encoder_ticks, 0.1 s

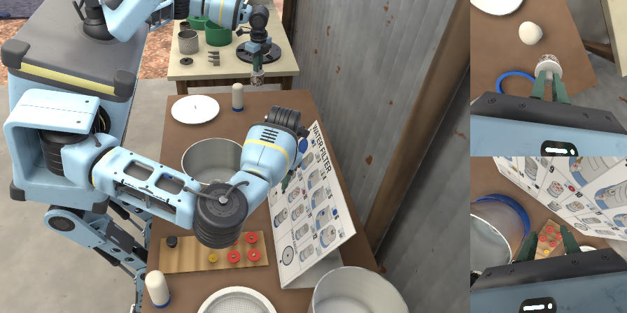R joints 99 31 -83 96 -100 92 16, 502 -134 218, -1 0 -100, 75 -66 -1, 45. L joints 104 66 -91 79 88 -81 -33, 516 505 205, 1 1 -100, 72 69 1, 15. Torso joints 448. Base. Camera 355 -800 962, 3 72 -69, 100 -6 -1
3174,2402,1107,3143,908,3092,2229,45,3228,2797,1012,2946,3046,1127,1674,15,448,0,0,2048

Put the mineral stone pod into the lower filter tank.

3180,2404,1110,3147,910,3096,2231,45,3286,2816,996,3073,3056,1084,1781,0,445,0,0,2048
